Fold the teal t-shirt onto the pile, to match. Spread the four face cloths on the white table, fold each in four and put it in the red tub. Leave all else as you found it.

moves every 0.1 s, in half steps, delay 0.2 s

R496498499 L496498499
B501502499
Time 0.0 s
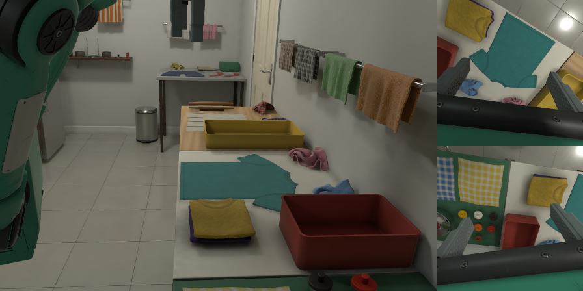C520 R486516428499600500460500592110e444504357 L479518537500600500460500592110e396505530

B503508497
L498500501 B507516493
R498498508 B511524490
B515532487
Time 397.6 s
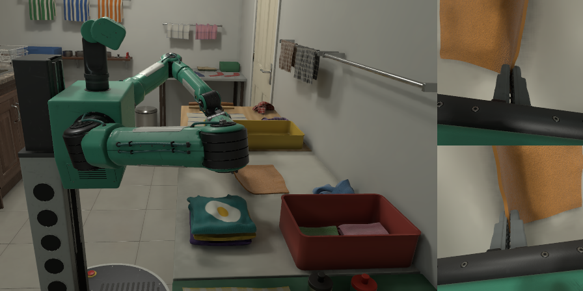C520 R516640546527590534594468510003e506574436 L511641599534590473406533489003e443566689

R440532493498500508500 L442534493500500508500e490538514
R444526494498500508500 L446528494500500508500
R452520494498500508500 L454518494499500506500
R465512493499500506500 L464512495499500506500
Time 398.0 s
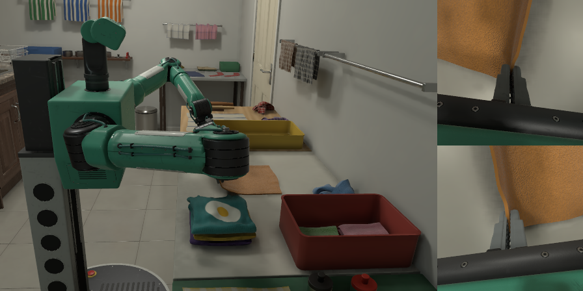C520 R504648544523592533596473510003e507578437 L498649597529592472404527489003e441572692

R481506495 L480504497
R492502498
L498498500
hold
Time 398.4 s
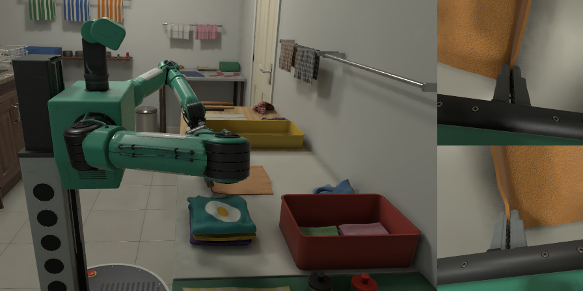C520 R498651543520592533597476510003e507580438 L493651597527592472404524489003e439574692

hold
hold
L499500496
L500500494
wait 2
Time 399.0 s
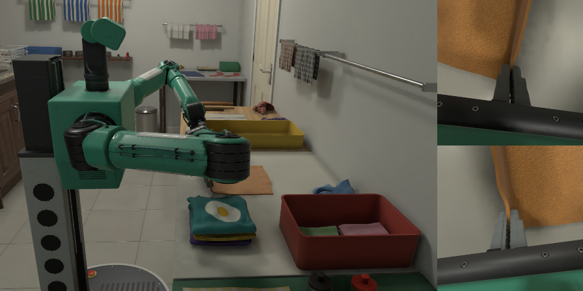C520 R498651544520592533597476510003e507580438 L493651596527592472404524489003e440574692

L498498500
hold
R498498500501500502517 L498498500502500500517
hold
R499498498500500500500 L499498498500500500500
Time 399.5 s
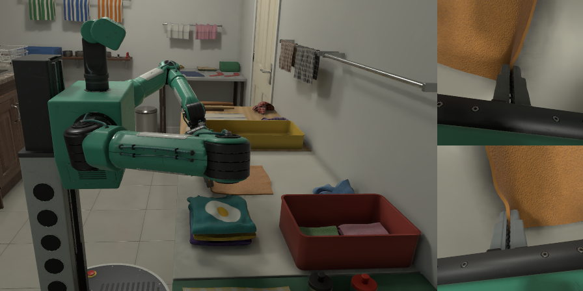C520 R498651544519592533597477510015e507580437 L493651596526592472404524489011e440574692

hold
hold
hold
R489498493500498502512 L485498502500500502512
R478498488500498506500 L474498506499500506500
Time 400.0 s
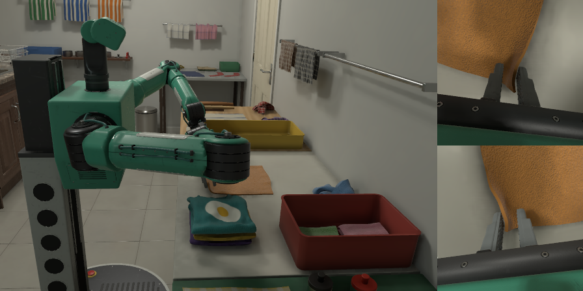C520 R498651543519593533597477510020e507580437 L493651596526592472404524489020e440573692

R474498487499500510500 L469494509499502510500
R478498490499500512500 L473492508500502515500
R489490493496500516500 L486484505499500518500
R502478499495500519500 L500476500499500520500
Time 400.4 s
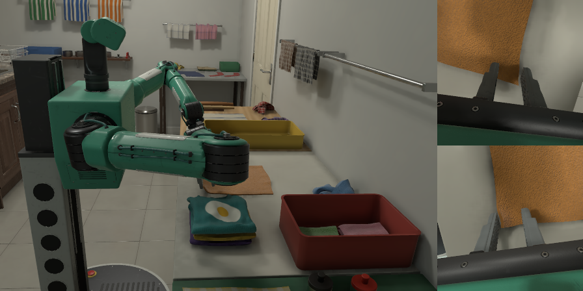C520 R494651542514594533598482511032e506580435 L488651598521593471402519490032e436574694

R510472502496500517500 L509472498502500517500e522472487
R512474503497500514500 L513474497501500513500
R508482502 L509484496
L502494499500500502500
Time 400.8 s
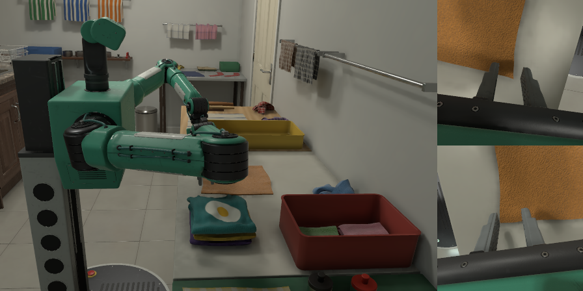C520 R495646542502596530599494511032e506578435 L488646598509595471401506490032e439570692

hold
hold
R496510501500504502500e503502505 L503510495503502503500
R493522502499508506500e506508510 L508522492504506507500
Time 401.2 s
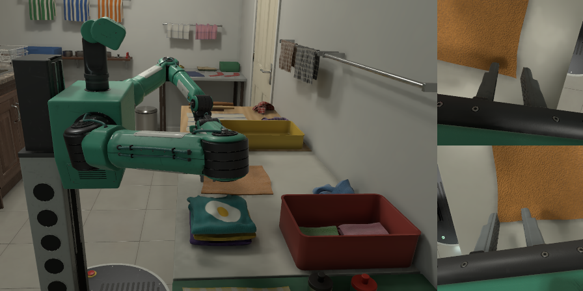C520 R495645542500596529599496511032e506577435 L489645598507595471401504490032e439570692

R494528500499506506500 L508528492502506507500
R496528499499504504500 L503528495
R496528501 L499528498500502500500
R498526501 L498526500
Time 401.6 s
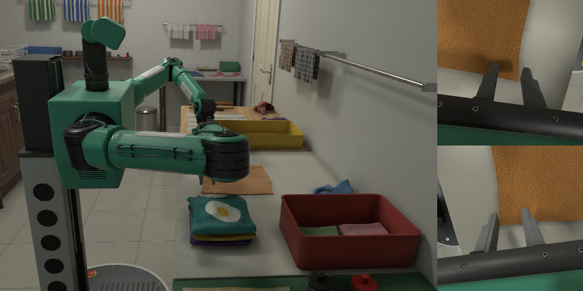C520 R495650542498596528600500507032e507580437 L491650597502596472400500493032e445570689

R498516500 L498516500
R500506498
R499500498
hold
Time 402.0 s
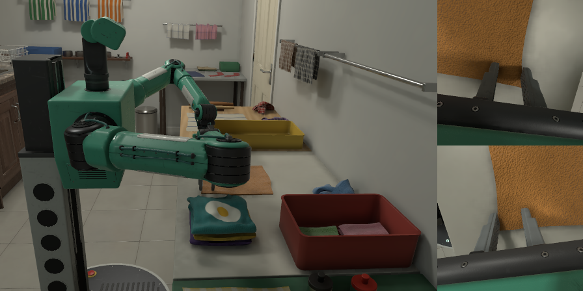C520 R494655543498596528600500507032e507582438 L491655597502596472400500493032e446572689

hold
R498500500 L500500498
R498502500 L499502498
R498504500 L499504498
R498504501 L499504498
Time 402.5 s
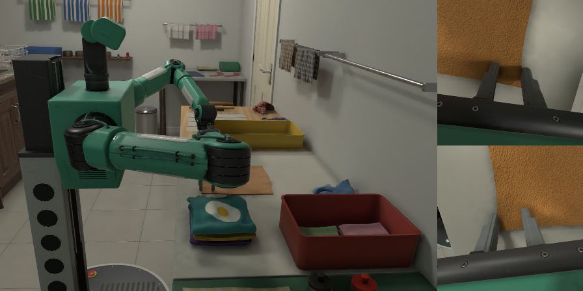C520 R494655543498596528600500507032e507582438 L491655597502596472400500493032e447572689

R498504501 L499504498
hold
hold
R498504500500500500493 L499502498500500500493
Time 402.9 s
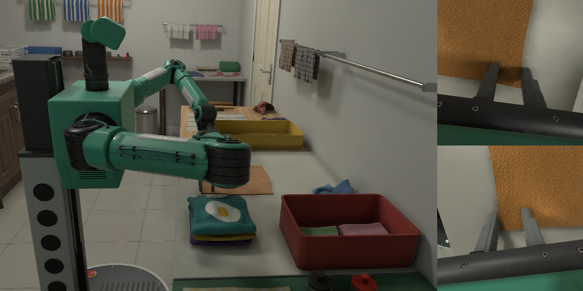C520 R494655543498596528600500507032e507583438 L491655597502596472400500493032e447572689

hold
L498502500500500500493
R498504500500500502493
L498504500502500500493
R498504500500500500493
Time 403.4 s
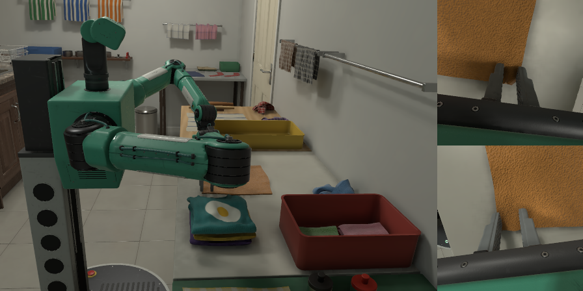C520 R494655543499596528600500507018e508583438 L491655597502596472400500493018e447572689

L499502498500500502496
R499504498500500500496
L498504500500500500497
R499504498500500502497
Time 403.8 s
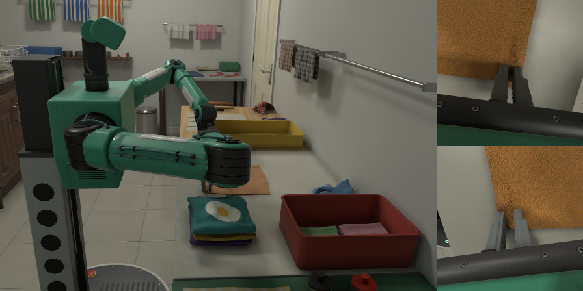C520 R494655543499596528600500507008e508583438 L491655596502596473400500493007e447572688

hold
hold
L498504500500500500497
R500504500500500500497
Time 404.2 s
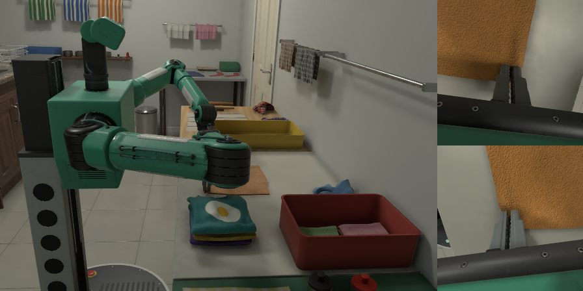C520 R494655543498596528600500507004e507583438 L491655596502596472400500493004e447572689

hold
L498502500502500500504
R499504498500500500504
L498504500
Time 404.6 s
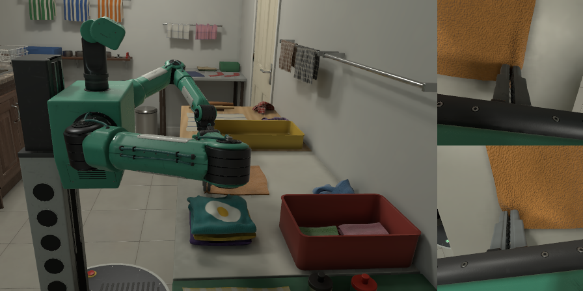C520 R494655543498596528600500507003e508583438 L491655596502596472400500493004e447572689

hold
hold
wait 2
R502492499499500504500 L502492500499500504500
R506478500500500506500 L506478500498500508500
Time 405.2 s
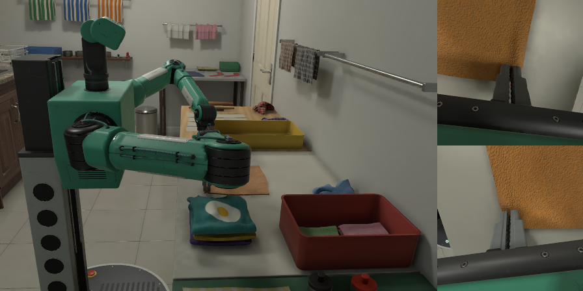C520 R494655543498596528600500507003e507583438 L491655596502596473400500493004e447572689

R512460501502500509500 L513460499497500512500
R516450500501500513500 L516448500497500514500
R523446500502500515500 L523446500496500516500
R529450499502500517500 L529450499496500516500
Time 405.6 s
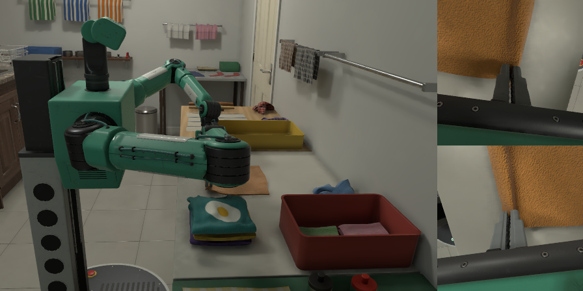C520 R497648543492595529600507507003e507581436 L494648597495595470400493493003e447570688

R537456499499500518500 L537456499497498518500
R545458501499500518500 L545460501499498520500e537484474
R553462503499500518500 L553464503499500520500e546482466
R557468502499500520500 L557468502499500518500
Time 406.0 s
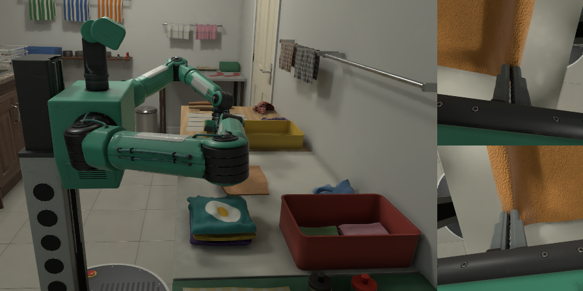C520 R505638544479593529598520507003e506580436 L502638597483593468402479493003e453567684

R559478503499500520500 L560476501499500518500
R559488503499500518500 L560488501499500520500
R559502503499502520500 L557502502499500520500
R559514503499502520500e516522541 L557514502499500520500
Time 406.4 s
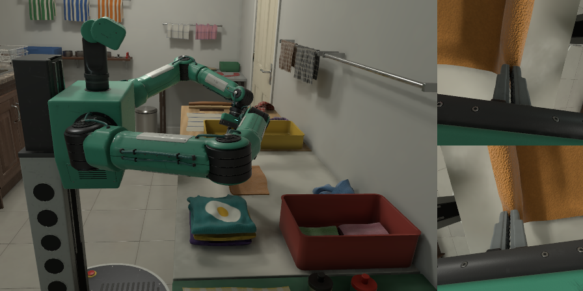C520 R518634544465589528594534507003e508582441 L515634598469589467407465493003e463566677

R558526500499500520500e516526543 L557526502499500520500e561522447
R555532502499500520500 L555532502499500520500
R549536500497500520500 L551534503499500518500
R545538501498500516500 L545538501499500518500
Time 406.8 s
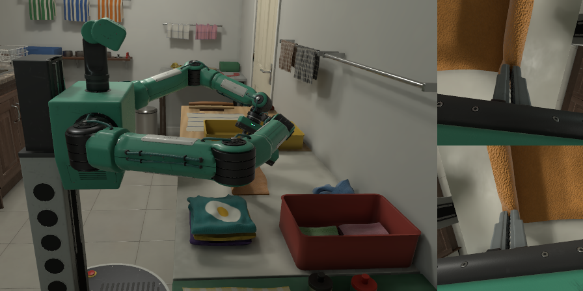C520 R531638545451583528587549506003e512587449 L527638598456583466413451494003e475571667

R539540502498500514500 L539540502500500515500
R531542500499500512500 L531540500501500513500
R523536500499500510500 L523534500499500510500
R516526500500500506500 L515526500500500506500
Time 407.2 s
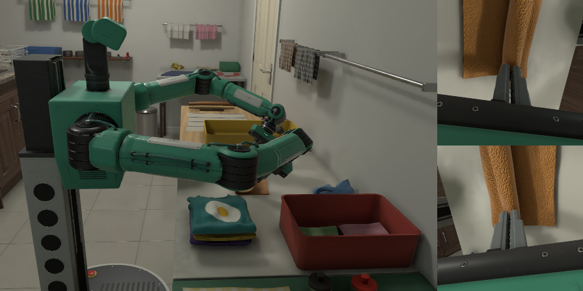C520 R540647545442577527581559505003e514595458 L536647599446577465420441494003e484579657

R506514500 L506514500
hold
L498498500500500500500
hold
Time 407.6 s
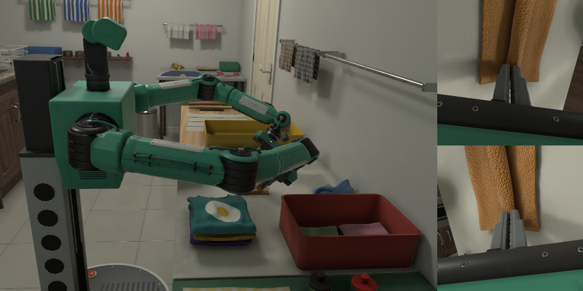C520 R542651546440575527579561505003e514597461 L539651599444575465421438494003e487582653

R498498500500500502521 L498498500500500500520
R500494500500500500500 L498496501
R498492500 L496492501500500498500
R498492500500500498500 L496492499
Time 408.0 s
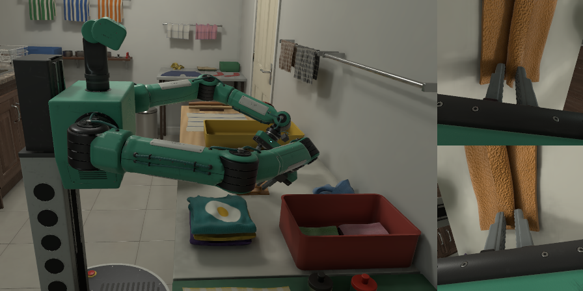C520 R542651546440575527579562505024e514597462 L539651599444575465421438494023e487582654

hold
hold
hold
R500500500500500494500 L500500500500500494500
R502500500499500487500 L502500499502500486500
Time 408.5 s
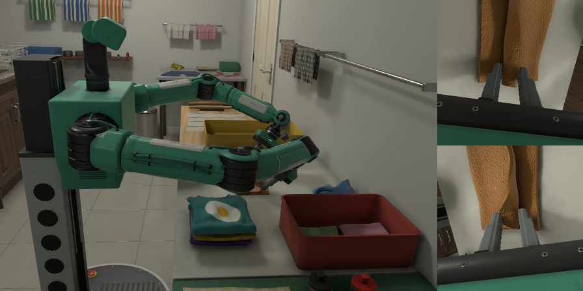C520 R542650546440575527579561505024e514597461 L539650599444575465421439494023e486582654

R504500499501498480500 L506500500501500480500
R506502500500498475500 L509500498502502476500
R511502499501500471500 L510502501503502472500e488478514
R512502501502500469500 L513502499504500468500e485478517
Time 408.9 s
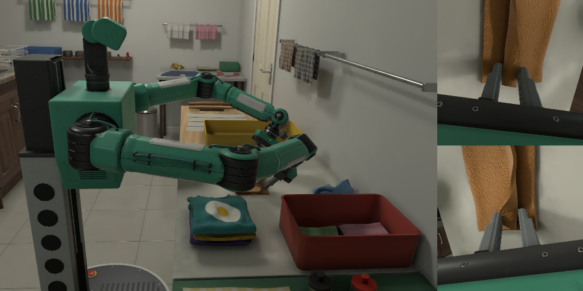C520 R543651546448581527585552506024e514594459 L540651599453581466415448494023e484580657

R513502499500498467500 L515502500504500468500
R515504500500500467500 L515504500504500468500
R516502500500500469500 L516502500504500468500
R518504501500500469500e498482491 L518502501504500468500
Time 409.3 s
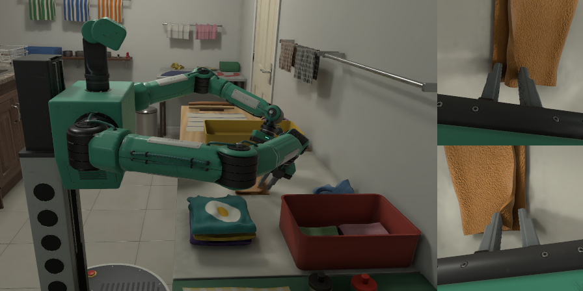C520 R546652546468591526595531507024e513590454 L543652599472591469405469494023e480575662

R534500503500500467500e500480500 L532498502502500468500
R545494503502500469500e501484504 L545494503502500469500
R533480500502500478500 L534480503502500478500
R516464494502500486500 L516464504502500486500
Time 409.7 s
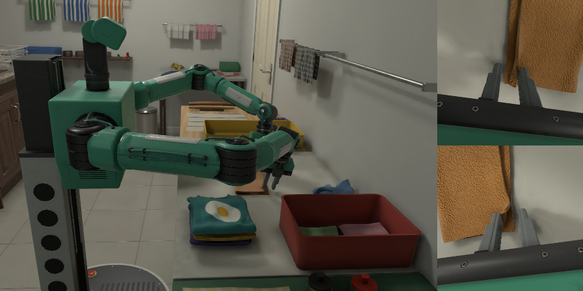C520 R553652546490596526599508507024e512586452 L549652600494596471401492493023e477573665

R499448489 L496448507
R486440488 L483440508e485470509
R474444489498500500500 L473444508502500500500
R468454490 L468454504
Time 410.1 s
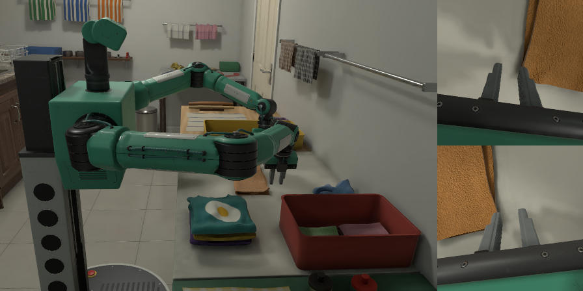C520 R556644545499596527600500507024e511580449 L552644601502596472400501493023e474568667

R467466492 L466468504502500500500
R473476491498500501500 L472476503502500500500
R483488494 L484486500
hold
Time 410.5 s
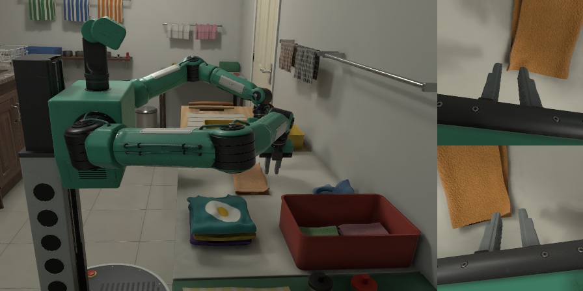C520 R550636544499597526600499507024e510576446 L546636603503596473400501493023e469564671

R498500500
L498500500
hold
hold
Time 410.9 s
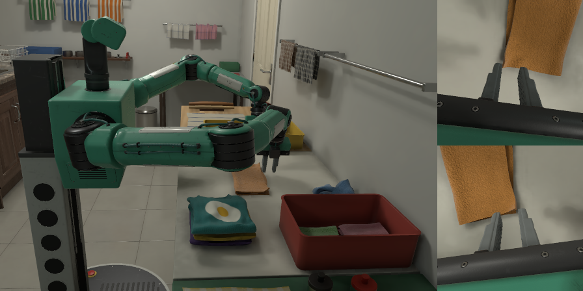C520 R549635543498597525600500507024e509575446 L545635603502596474400500493023e469563671

R494498500500506498522 L499498498502496500527
R489498503502512499500 L499498498503490503500
R484498506502520499500 L497496497503484505500
R482498508502526499500 L497498497502478507500
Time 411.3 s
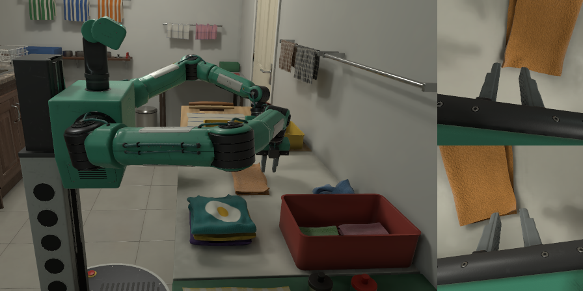C520 R548635544500597526600499503046e509575445 L545635603502597475401500490049e469563670

R478498513502530499500 L497498497504474507500
R478498515502532499500 L499498498506474508500
R477498517503532497500 L497498497506474510500
R477500519503532497500 L497500497504474509500
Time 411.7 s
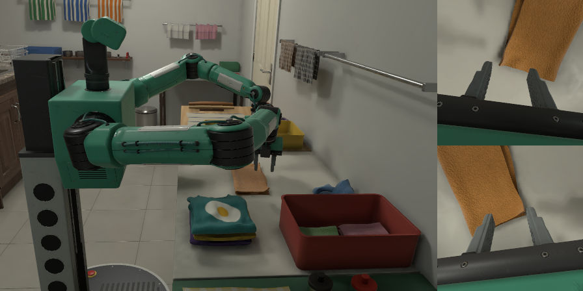C520 R544635546507596527598498481046e509573445 L544635602501598478404495472050e470561668

R478498521502532499500 L497500495504472507500e511486482
R478498523502532499500 L497500495506472508500
R478500523502532499500e504482526 L497500495506474510500
R477502525502532499500e504480532 L497500495504474509500
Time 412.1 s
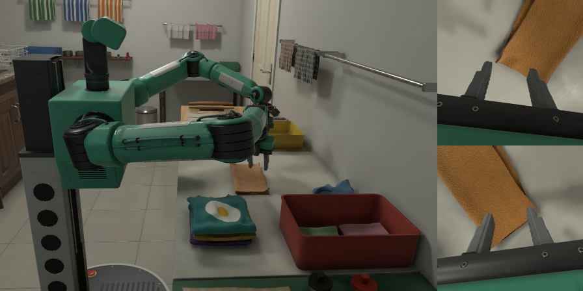C520 R539635551515595526591497459046e509570448 L544635602499598482412490453050e472558665

R480498528503534497500 L495500495504472507500
R479500528503534497500 L495500497506474508500
R479500528502532499500 L495500495506474508500
R480500530502532499500 L495500495504472509500
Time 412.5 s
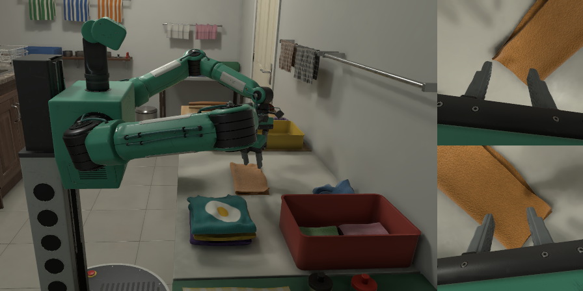C520 R535635557523595523578496437046e510565454 L544636601496599485424487437050e473556663

R482500530502532499500 L495502495504472509500
R479500532502532499500 L495502495504474507500
R481500532503532497500 L496502493506474508500
R481502532503534497500 L496500493506474510500
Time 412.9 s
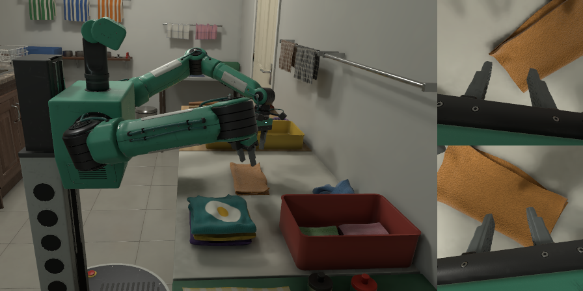C520 R532636564529594518561496421046e511563463 L543636600492599487439485422050e475555660

R483502533503534497500 L496502493506474510500e514492477
R483502535502532499500 L495502495504472507500
R482502537502526499500 L495504495507472506500e511506488
R482506539502522499500 L495506495509470504500e512516493
